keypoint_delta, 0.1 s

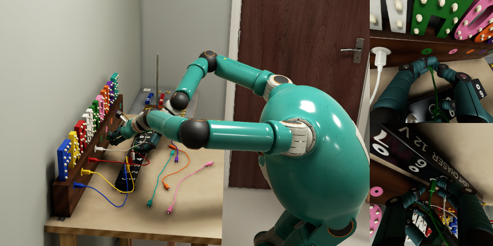R -155 836 1752, -66 70 -27, 59 26 -76, 22, tips 0 -20 146, 12 18 146, -12 19 147. L -252 793 1743, -68 54 50, 37 -34 87, 0, tips 0 9 144, 12 3 144, -12 -13 148. Base. Camera 1744, 1 39 92, 100 -3 0

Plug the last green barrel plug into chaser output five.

R509490503498500504503502497t500500500i500508503m500500500 L494502503498499497498499497t500489495i500505498m500516494 B500500500
